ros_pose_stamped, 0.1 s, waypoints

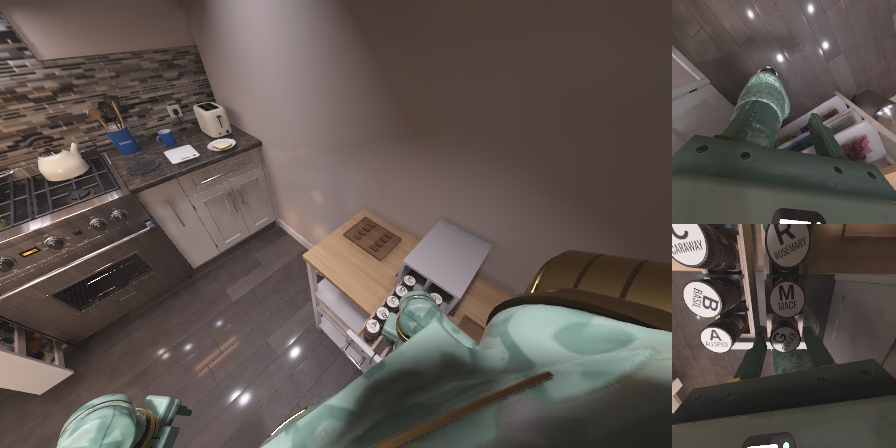R 156 -287 1005, -1 0 -100, -88 -48 1, 51. L 271 235 1017, 0 -1 -100, 82 -57 1, 71. Base. Head -31 45. Camera 82 -43 1661, 61 -37 -70, -52 -85 0
right_pose: {position: {x: 0.1558, y: -0.2873, z: 1.0051}, orientation: {x: 0.860, y: -0.510, z: -0.004, w: 0.005}}
right_gripper: {position: 0.0513}
left_pose: {position: {x: 0.2714, y: 0.2352, z: 1.0173}, orientation: {x: 0.886, y: 0.463, z: 0.001, w: 0.003}}
left_gripper: {position: 0.0709}
base: {forward: 0.0000, left: 0.0000, turn_left: 0.000}
head: {pan: -0.549, tilt: 0.782}

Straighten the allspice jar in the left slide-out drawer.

right_pose: {position: {x: 0.1972, y: -0.2767, z: 1.0345}, orientation: {x: 0.861, y: -0.509, z: -0.011, w: 0.004}}
left_pose: {position: {x: 0.2717, y: 0.2351, z: 1.0182}, orientation: {x: 0.884, y: 0.467, z: 0.002, w: 0.002}}
base: {forward: -0.0001, left: -0.0001, turn_left: 0.000}
head: {pan: -0.546, tilt: 0.781}
